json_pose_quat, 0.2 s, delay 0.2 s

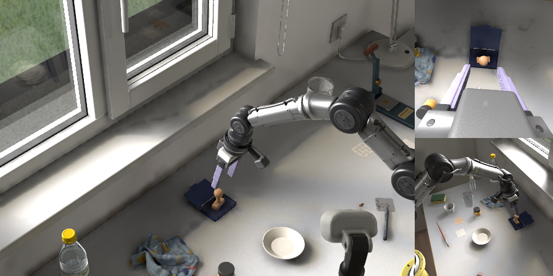R 583 80 127, 24 0 -97, 0 -100 0, 52. Camera -242 1073 1405, 50 -56 -66, -74 -68 2
{"arm": {"position": [0.583, 0.080, 0.127], "rotation": [0.000, 0.992, -0.001, 0.122], "gripper": 0.052}}

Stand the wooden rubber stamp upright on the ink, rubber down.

{"arm": {"position": [0.579, 0.080, 0.143], "rotation": [0.000, 0.993, -0.001, 0.119]}}
